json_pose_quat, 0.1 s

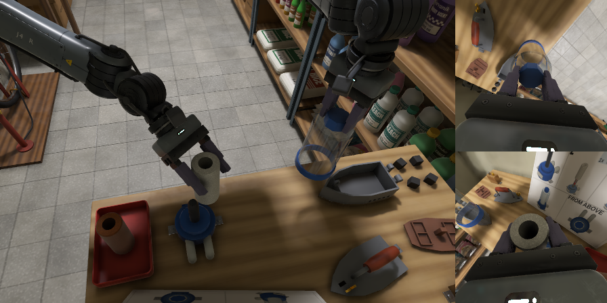R 380 -29 238, 66 50 -56, 60 -80 0, 59. L 343 235 318, 0 0 -100, -90 -43 0, 46. Base. Camera 670 -84 710, -58 17 -79, 23 97 4
{"right": {"position": [0.380, -0.029, 0.238], "rotation": [0.151, -0.837, -0.280, -0.446], "gripper": 0.059}, "left": {"position": [0.343, 0.235, 0.318], "rotation": [0.000, 0.846, -0.533, -0.001], "gripper": 0.046}, "base": [0.000, 0.000, 0.000]}

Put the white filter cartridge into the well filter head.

{"right": {"position": [0.383, -0.057, 0.235], "rotation": [0.146, -0.840, -0.269, -0.448], "gripper": 0.049}, "left": {"position": [0.343, 0.235, 0.319], "gripper": 0.036}}
